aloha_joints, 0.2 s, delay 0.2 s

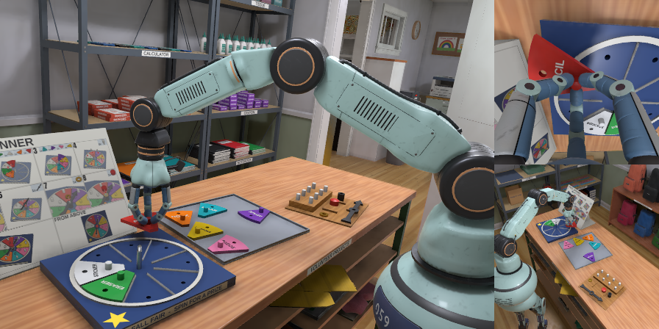R joints 32 53 62 3 60 -129, 544 -342 90, 0 0 -100, -10 99 0, 9, tips 0 -13 146, 10 6 146, -11 6 146. Torso joints 306. Base. Camera 570 582 502, -26 -93 -27, -97 24 10
[0.554, 0.927, 1.083, 0.059, 1.054, -2.253, 0.06, 0.000, -0.013, 0.146, 0.010, 0.006, 0.146, -0.011, 0.006, 0.146, 0.306, 0.000, 0.000, 0.000]

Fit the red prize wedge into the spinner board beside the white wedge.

[0.466, 0.964, 1.018, 0.053, 1.072, -2.455, 0.00, 0.000, -0.003, 0.141, -0.002, -0.001, 0.139, 0.001, -0.001, 0.139, 0.306, 0.000, 0.000, 0.000]
